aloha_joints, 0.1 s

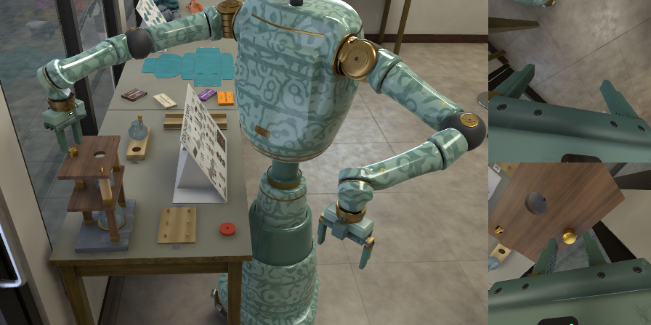R joints 82 29 -77 42 113 -109 123, 605 -331 329, 1 1 -100, 97 24 1, 42. L joints 26 79 -47 113 98 -89 58, 331 421 225, 0 0 -100, 0 100 0, 110. Torso joints 503. Base. Camera 1099 753 1051, -62 -53 -58, -67 74 3
[0.461, 1.376, -0.816, 1.974, 1.707, -1.553, 1.019, 1.00, 1.439, 0.500, -1.339, 0.731, 1.975, -1.895, 2.148, 0.38, 0.503, 0.000, 0.000, 0.000]

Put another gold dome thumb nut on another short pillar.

[0.461, 1.377, -0.816, 1.975, 1.707, -1.552, 1.019, 1.00, 1.469, 0.562, -1.344, 0.898, 2.041, -1.975, 2.292, 0.38, 0.503, 0.000, 0.000, 0.000]
